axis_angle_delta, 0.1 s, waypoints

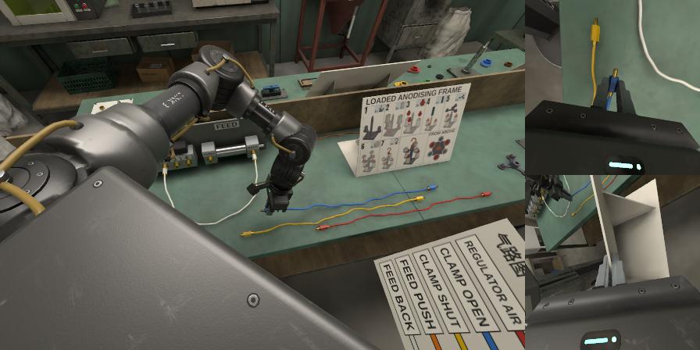R 330 -375 320, 6 62 -79, 53 -69 -50, 3. L 401 200 67, -19 13 -97, 77 64 -7, 15. Base. Head 33 55. Camera 111 39 737, 48 31 -82, 54 -84 0

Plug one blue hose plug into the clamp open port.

right position: 0.0 0.0 0.1; rotation: 0.67 0.27 0.70 0.7; gripper: 0.0
left position: -6.2 6.8 0.1; rotation: 0.56 0.18 0.81 0.6; gripper: 0.0
base: 0.0 0.0 0.0
head: -0.3 -0.1
